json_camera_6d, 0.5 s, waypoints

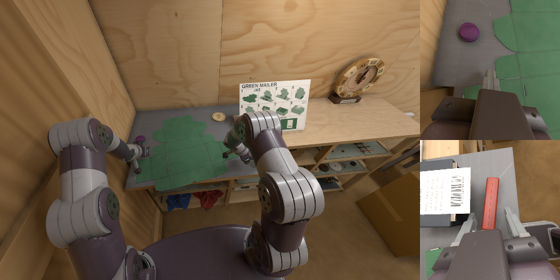R 219 102 827, 56 45 70, 22 73 -65, 64. L -341 60 847, -1 5 100, 100 -2 1, 0. Base. Camera 1617, 0 -67 -75
{"right": {"position": [0.219, 0.102, 0.827], "rotation": [0.799, -0.514, -0.312, 0.217, 0.730, -0.648], "gripper": 0.064}, "left": {"position": [-0.341, 0.060, 0.847], "rotation": [-0.021, -0.998, 0.052, 1.000, -0.021, 0.013], "gripper": 0.000}, "base": [0.000, 0.000, 0.000]}

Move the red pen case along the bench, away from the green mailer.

{"right": {"position": [0.225, 0.106, 0.833], "rotation": [0.799, -0.514, -0.310, 0.220, 0.732, -0.645], "gripper": 0.064}, "left": {"position": [-0.341, 0.060, 0.847], "rotation": [-0.022, -0.998, 0.052, 1.000, -0.021, 0.013], "gripper": 0.000}, "base": [0.000, 0.000, 0.000]}
